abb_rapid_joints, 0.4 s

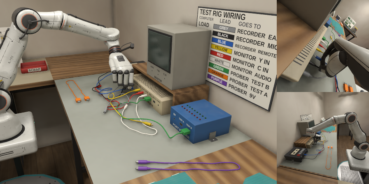R joints -10 25 87 -69 97 81, 647 -44 34, -2 -5 -100, 0 -100 5, 0, tips 24 55 155, 26 74 157, 10 64 89, -15 61 79, -31 59 72. Torso joints 355. Base. Camera 223 -1093 519, 39 83 -40, 90 -43 0
MoveAbsJ [-10.2,24.5,86.7,-69.2,97.1,81.2], vmax, fine, tool0;
g_MoveTo 0.0;
Set_thumb [24.3,54.9,155.2];
Set_index [26.5,74.4,156.8];
Set_middle [9.6,64.3,88.6];
Set_ring [-14.6,60.8,79.2];
Set_little [-31.1,59.5,72.2];
Set_torso [355.0];
Set_base [0.0,0.0,0.0];

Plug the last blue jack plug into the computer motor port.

MoveAbsJ [-10.0,24.5,86.5,-69.2,97.1,81.0], vmax, fine, tool0;
Set_thumb [25.2,61.1,152.1];
Set_index [27.5,68.4,153.7];
Set_middle [9.5,63.8,88.7];
Set_ring [-14.1,60.6,79.2];
Set_little [-30.1,58.8,72.7];
Set_base [0.1,0.0,0.0];
